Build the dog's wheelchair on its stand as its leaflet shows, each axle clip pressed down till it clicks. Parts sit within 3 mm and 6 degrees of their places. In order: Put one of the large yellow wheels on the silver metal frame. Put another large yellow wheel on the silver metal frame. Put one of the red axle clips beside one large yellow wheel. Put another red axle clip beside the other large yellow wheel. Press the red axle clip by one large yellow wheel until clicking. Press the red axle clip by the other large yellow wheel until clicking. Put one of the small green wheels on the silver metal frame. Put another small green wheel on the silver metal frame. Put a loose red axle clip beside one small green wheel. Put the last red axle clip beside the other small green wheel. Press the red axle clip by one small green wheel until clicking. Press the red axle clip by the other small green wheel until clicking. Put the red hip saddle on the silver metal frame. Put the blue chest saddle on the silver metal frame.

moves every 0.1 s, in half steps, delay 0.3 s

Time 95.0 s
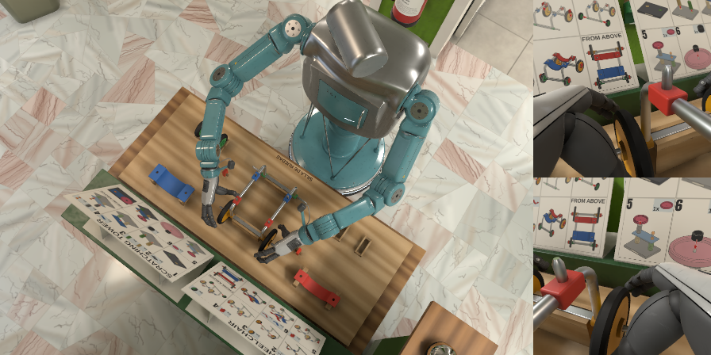C571 R469934366554575461442500419096t515481620i521612620m504613622e469907476 L507934339443578527558514580096t515519619i521387621m504387622e607923382

R475466517 L527464487
R483476513 L519476491
R490486507 L511486496
L504494498
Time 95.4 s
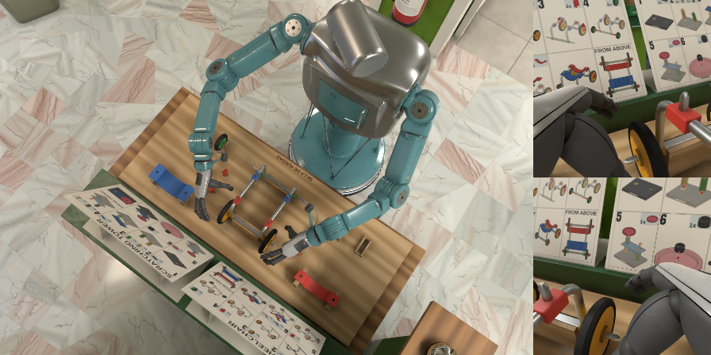C571 R463926370554575461442500419096t515481619i521613620m504613622e465903479 L512926336443578527558514580096t515519619i521387621m504387622e610921379

hold
hold
hold
hold
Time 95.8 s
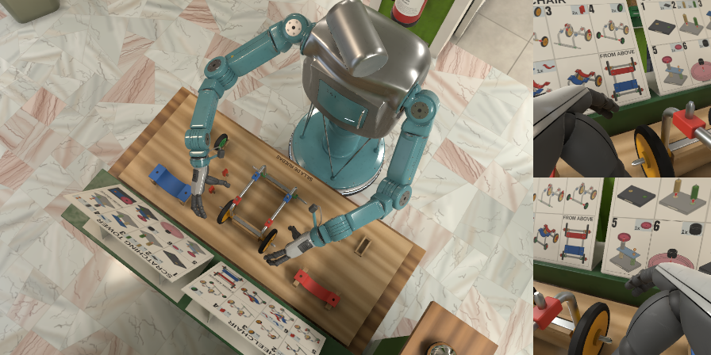C571 R462923371554575461442500419096t515481619i521613620m504613622e464902480 L514923335443578527558514580096t515519619i521387621m504387622e611920378

hold
Lt500499500i499501500m500507501
Lt500497502i497503502m500531498
Lt501495503i496506503m501560476
Lt501493504i496506503m501557461
Lt500495502m499534460
Lm500512478
Lm501503489
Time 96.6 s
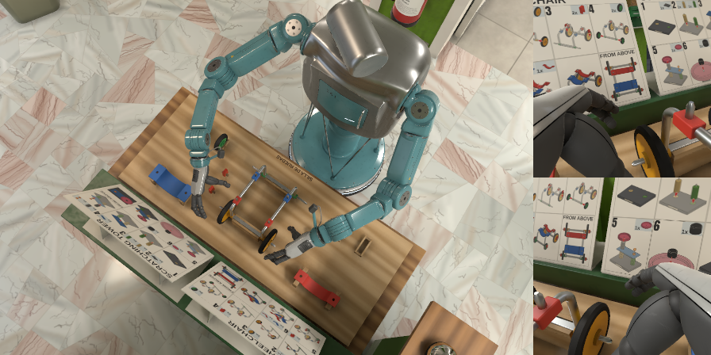C571 R462924371554575461442500419096t515481619i521613620m504613622e464902480 L514923335443578527558514580096t515517621i518390622m506422618e611920378

Lm501501494
hold
hold
Rt500501500i499499501m500487501
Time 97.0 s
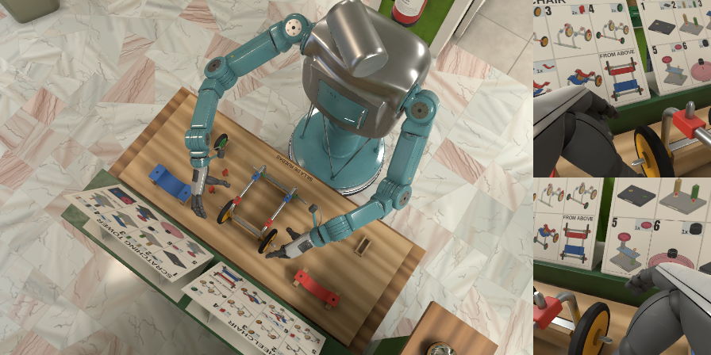C571 R462924371554575461442500419096t515481619i521613620m504613622e464902480 L514923335443578527558514580072t515512623i516396624m505456578e611920378

Rt500504502i497496503m500455493
Rt500506503i495494503m501439472
Rt500507503i496494502m502449459
Rt500504502i497496501m502475466
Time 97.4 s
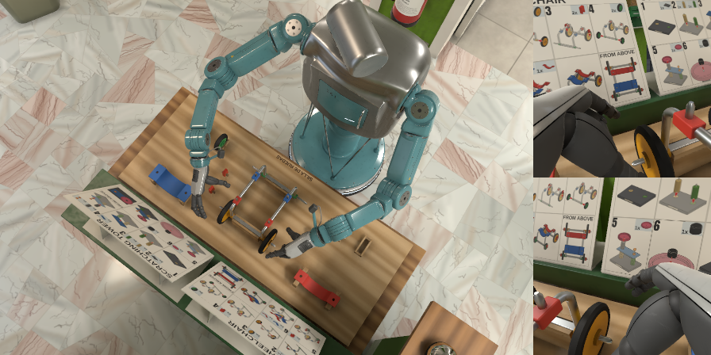C571 R462924371554575461442500419096t515481620i521613620m504610622e464902480 L514923335443578527558514580071t515512623i516396624m506456574e611920378

Rm501492479
hold
Rm500499495
hold
